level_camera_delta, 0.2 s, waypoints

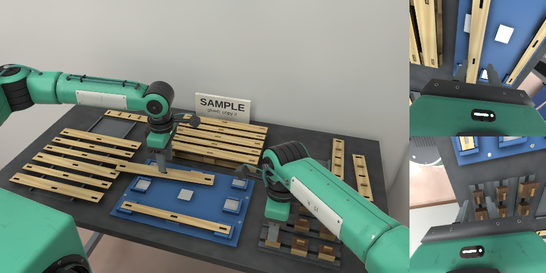R 154 669 525, -1 100 -1, 29 1 96, 39. L -122 658 755, 0 100 -1, -23 -1 -97, 45. Base. Camera 731, -1 60 80, 100 1 0

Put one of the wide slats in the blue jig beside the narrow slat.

R501499500 L492502510500497500500 B500501500
